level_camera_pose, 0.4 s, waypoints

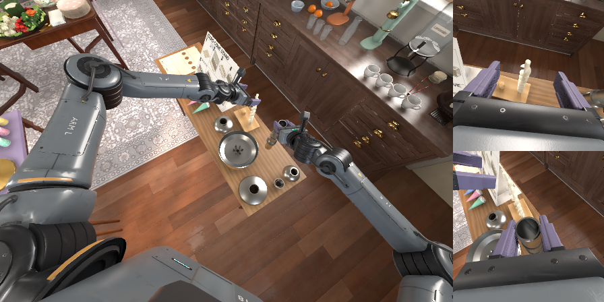R 237 583 351, -10 58 81, 99 0 13, 39. L 115 589 515, 68 58 45, 55 0 -83, 94. Head 25 69. Camera 1697, 0 93 36, 100 0 0
R559646338490558581599500513039 L529647379568558545555500417094 E500500

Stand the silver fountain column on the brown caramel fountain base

R543628336483558580598500521029
